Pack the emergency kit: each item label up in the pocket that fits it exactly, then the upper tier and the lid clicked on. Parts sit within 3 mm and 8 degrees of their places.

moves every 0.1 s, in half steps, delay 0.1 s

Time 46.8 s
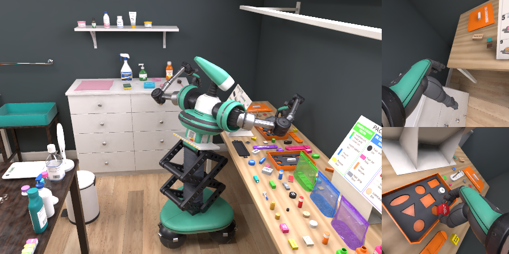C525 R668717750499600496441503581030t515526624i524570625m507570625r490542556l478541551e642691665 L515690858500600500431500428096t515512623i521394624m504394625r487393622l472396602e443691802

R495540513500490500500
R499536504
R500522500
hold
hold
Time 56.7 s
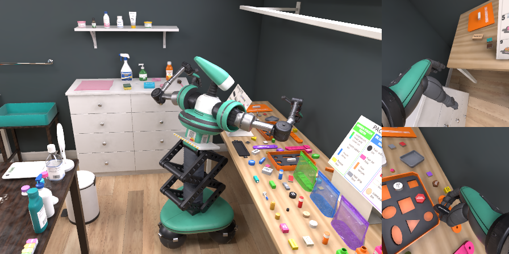C525 R679715733475597504568514572019t515530624i523563625m506563625r490543556l478541551e636688643 L515690858500600500430500428096t515512623i521394624m504394625r487393622l472396602e443691802

R501498504
hold
hold
hold
B500505495
B501514487
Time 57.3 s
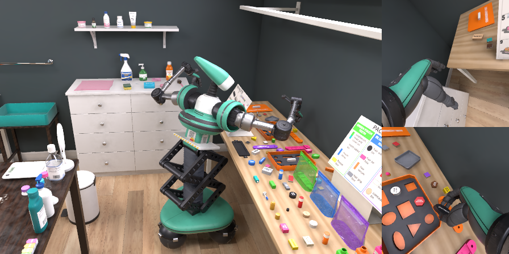C525 R680715736473596504573517566019t515530624i523563625m506563625r490543556l478541551e637688645 L515690858500600500430500428096t515512623i521394624m504394625r487393622l472396602e443691802

B502525477
B503535469
B504544461
B506552454
B507558447
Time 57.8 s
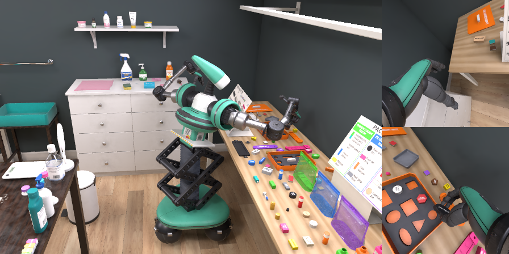C525 R675715733474596507578517560019t515530624i523563625m506563625r490543556l478541551e624688646 L521690869500600500425500434096t515512623i521394624m504394625r487393622l472396602e444691819

B507563442
B508567439
B508569438
B508569438
B508567439
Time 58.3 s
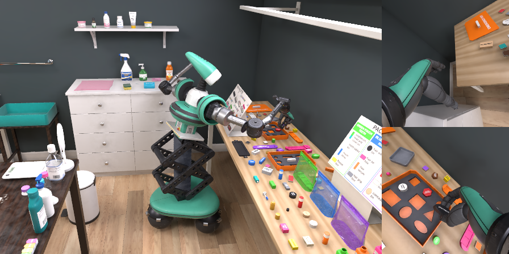C525 R662715728476596512589517543019t515530624i523563625m506563625r490543556l478541551e596688654 L539690893500600500413500451096t515512623i521394624m504394625r487393622l472396602e454691860

B508563442
B506558447
B505551454
B504544461
B503534469
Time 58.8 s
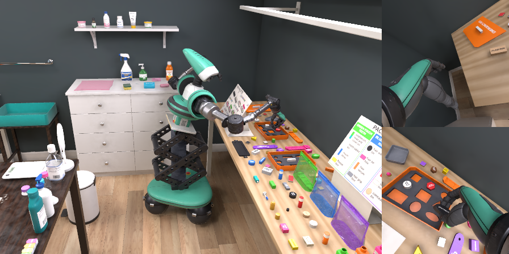C525 R650715727478596516595517525019t515530624i523563625m506563625r490543556l478541551e570688666 L561691912500600500405500469096t515512623i521394624m504394625r487393622l472396602e471691896

B502524478
B501513488
R501502496500500500500
hold
R499500498
